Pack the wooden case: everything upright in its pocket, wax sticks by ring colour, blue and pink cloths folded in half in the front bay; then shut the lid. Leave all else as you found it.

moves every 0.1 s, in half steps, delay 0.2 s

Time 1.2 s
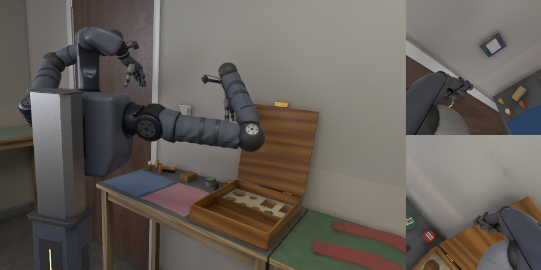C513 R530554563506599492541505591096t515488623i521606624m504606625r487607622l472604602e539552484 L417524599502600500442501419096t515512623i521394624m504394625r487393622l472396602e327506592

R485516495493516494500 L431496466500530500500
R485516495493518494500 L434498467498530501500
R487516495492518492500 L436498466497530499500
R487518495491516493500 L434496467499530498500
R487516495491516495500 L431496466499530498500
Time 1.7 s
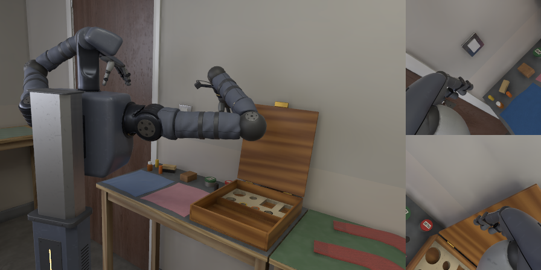C513 R527559561511598483556508583096t515488623i521606624m504606625r487607622l472604602e539541482 L398523589503600499421502439096t515512623i521394624m504394625r487393622l472396602e309516589

R488516497493516494500 L431496466500530500500
R488514497495514493500 L434496467500530500500
R490512496496512495500 L439498469498528501500
R492510497497510497500 L444498471498526501500
R495508498497508497500 L458498477498520501500
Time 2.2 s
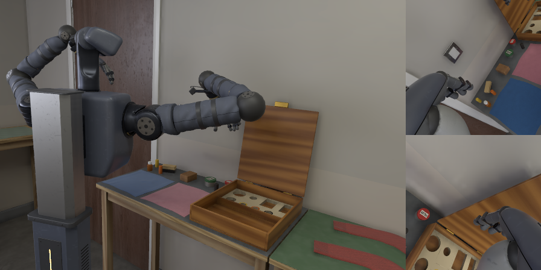C513 R523563560513596475567510573096t515488623i521606624m504606625r487607622l472604602e536526482 L380522580504600499407503463096t515512623i521394624m504394625r487393622l472396602e294526582

R497506499497506497500 L471498484499514498500
L483498492500508500500
hold
hold
hold
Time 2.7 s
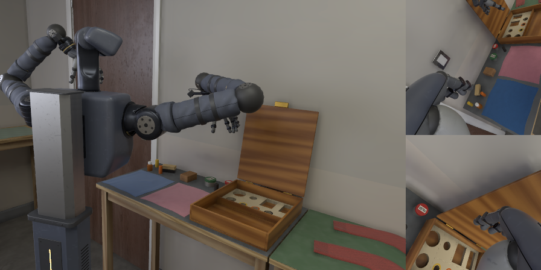C513 R522564559514595472571510570096t515488623i521606624m504606625r487607622l472604602e535522483 L372522577504600498403504475096t515512623i521394624m504394625r487393622l472396602e290529579

L500500500
hold
Rr500498500
Ri501500500m501500500r500475500l501490505
Ri502500500m502500500r501445484l504460505
Ri502500500r502441459l507438483
Rr502462446l506448457
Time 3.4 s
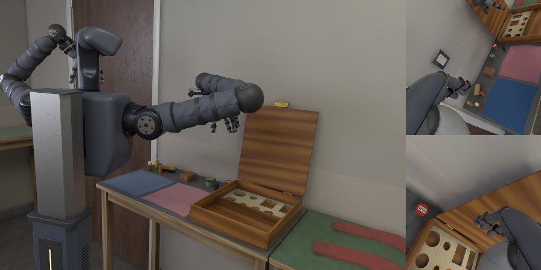C513 R523564559514595472571510570096t515488623i522605624m505606625r488578620l473590609e535522483 L373522577504600498403503474096t515512623i521394624m504394625r487393622l472396602e290529579

Rr501488462l503476456
Rr501499484l500498474
Rl500501493
R500504500t500501500i500498501m500499500r500500499l500501496
R499512503503500501500t500502501i501499501m500498500r500500499l501500498
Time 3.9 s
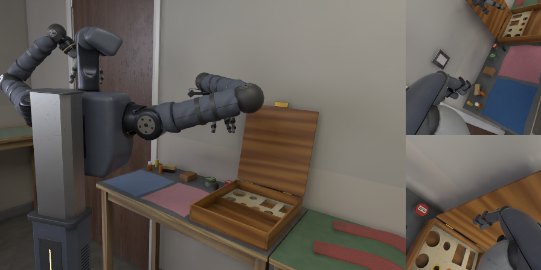C513 R523564559514595472571510570096t515488623i523606624m506606625r490540567l478539562e535522483 L373522577504600498403503474096t515512623i521394624m504394625r487393622l472396602e290529579

R499524507504498505500t500504501i500495501m500495500
R499540513507496506500t500504501i500497501m501500500
R501552517509494505500t500510502i500499500m500497500r500500499l500500499
R499558518511494506500t500505500i500501499m500496500r500500499
R497558519511494506500t500504500i500495499m500490500r499500500
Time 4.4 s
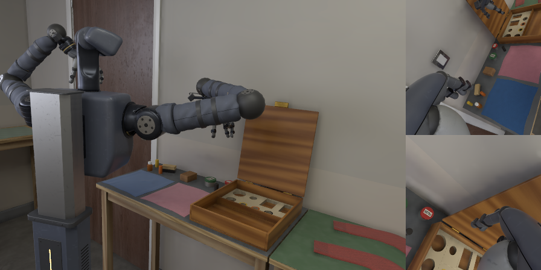C513 R522573562511597477568509572093t515494624i523599626m506604625r490540566l479539560e537530483 L373522577504600498403503474096t515512623i521394624m504394625r487393622l472396602e290529579

R498556520511494506500t500502499i501495499m500495500r500500501
R498556520511494506500t500504500i501495498m500492500
R499558518511494506500t500505500m500495500e499614498
R499558518511494506500t500505500i500497500m500491500e491614495
R499560518511494506500t500505500i500494500m500495500e485590491
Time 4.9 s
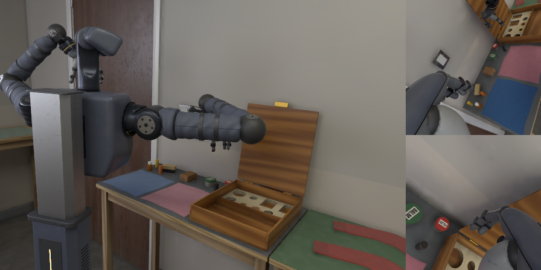C513 R522588568506599488563505577076t515501624i524592625m506592625r490540566l479539559e539553483 L372522577504600498403503474096t515512623i521394624m504394625r487393622l472396602e290529579

R499558518510494504500t500509500m500495500
R498554516509494505500t500505500i500495500m500495500
R499552513509496505500t500504500i500495500m500495500
R500550511506498504500t500504500i500495500m500495500
R500548506503498503500t500504500i500495500m500495500
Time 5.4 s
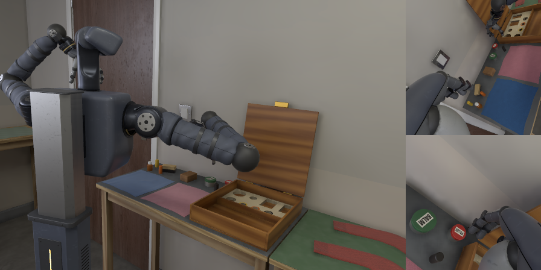C513 R521604573501600497559501581059t515509624i524584625m506583625r490540566l479539559e535572480 L372522577504600498403503474096t515512623i521394624m504394625r487393622l472396602e290529579

R500544504503498501500t500504500i500495500m500496500
R499540503t500504500i500496500m500496500
R498538501t500501500i500499500m500499500
R500536500t500509499i499496500m500495499r500500498l500500499
R500536500t500503500i500498500m500499500r500500499l500500501
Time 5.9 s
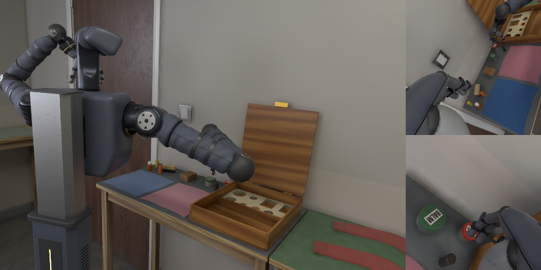C513 R521616574500600499558501581048t515515624i524578625m506577625r490540566l479539559e532579478 L373522577504600498403503474096t515512623i521394624m504394625r487393622l472396602e290529579

R500534500t500506499i500496499m500496499l501500500
R500530500t500499500i501500500m500500501r500500501
R500522500
R498512501i500501501
hold
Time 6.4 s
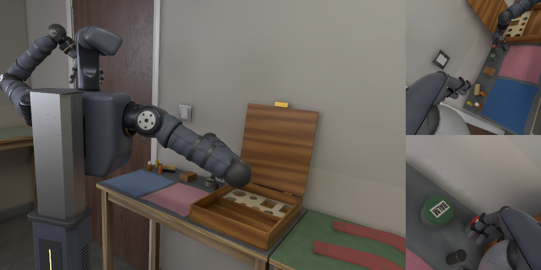C513 R521625574500600499558501581041t515519624i524575625m506575626r490540566l479539559e530583477 L373522577504600498403503474096t515512623i521394624m504394625r487393622l472396602e290529579

R500500500
Rm500500499
Rt500501500m500499499
R502506499i500499500
R502514499t500500501i500498499
R499518498t500504500i500496499m500498500r500500499
R499518498t500502500i500498500r500501500
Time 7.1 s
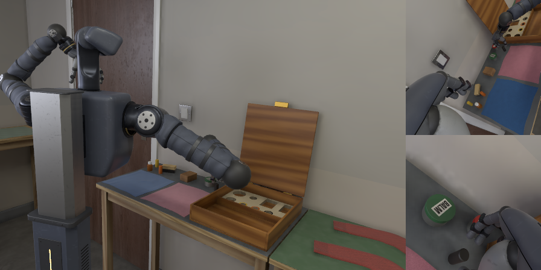C513 R522627574500600499558501581040t515519624i524574626m506574625r490540566l479539559e529584476 L373522577504600498403503474096t515512623i521394624m504394625r487393622l472396602e290529579

R500518500t500504499i500498500
R500518500t500499500i500501500m500501500r500500501
R500516500t500504500i500498500m500499500r500500499
R500514500t500499500i500501500m500501500r500499500
Rt500503500i500498500m500498500r500500499
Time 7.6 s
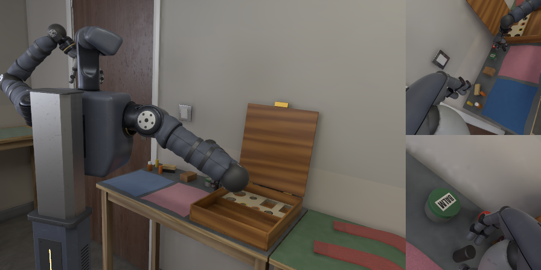C513 R521632574500600499558501581035t515522624i524572625m506573625r490540566l479539559e528586476 L373522577504600498403503474096t515512623i521394624m504394625r487393622l472396602e290529579

Rt500499500i500500501r500500501
Ri500499500m500500501
Rt499504500i500495500m500496500
Rt500504500i500493499m500495500
Ri500495500m500495500
Rt500503500i500495500m500495500
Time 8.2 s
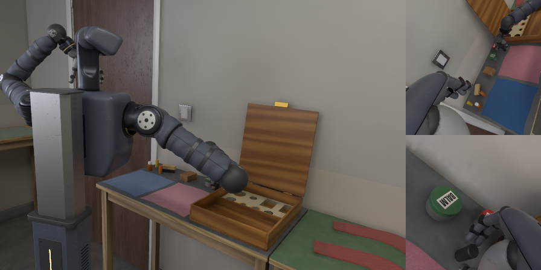C513 R521633574500600499558501581029t515525624i524568625m506570625r490540566l479539559e528586476 L373522577504600498403503474096t515512623i521394624m504394625r487393622l472396602e290529579

Rt500503500i500496500m500495500
Rt500503500i500495500m500495500
Rt500504500i500495500m500495500
Rt500504500i500495500m500495500
Rt500499500i500499500m500495500
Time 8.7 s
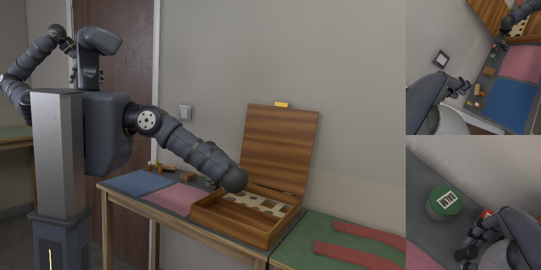C513 R521633574500600499558501581017t515529624i524561625m506562625r490540566l479539559e528586476 L373522577504600498403503474096t515512623i521394624m504394625r487393622l472396602e290529579

Rt500501500i499498500m500499500
Rt500506499i499497499m500499499r500500499
Rt501512497i499495498m500498498r500500497l500500498
Rt501510497m500497498
Ri499494498m500495498r500500497l500500497
